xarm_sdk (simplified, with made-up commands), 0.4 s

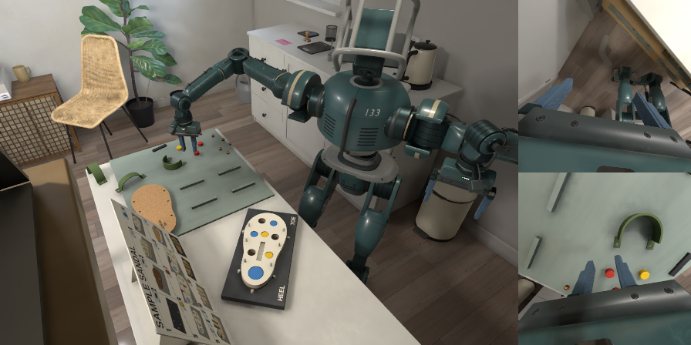R 270 -602 85, 1 1 -100, 41 -91 -1, 36. L 258 343 252, 0 0 -100, 0 -100 0, 110. Base. Camera 1044 278 876, -64 -44 -63, -55 83 -2
right.set_servo_cartesian([269.7, -602.4, 85.2, -179.7, -0.8, 23.9])
right.set_gripper_position(282)
left.set_servo_cartesian([258.0, 342.9, 252.0, -179.9, -0.2, 0.1])
left.set_gripper_position(850)
base.move(0.0, 0.0, 0.0)

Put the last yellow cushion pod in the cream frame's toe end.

right.set_servo_cartesian([236.1, -691.1, 64.5, -180.1, -0.9, 24.0])
left.set_servo_cartesian([258.1, 342.8, 252.0, -179.9, -0.2, 0.1])
base.move(-0.1, -0.2, 0.0)
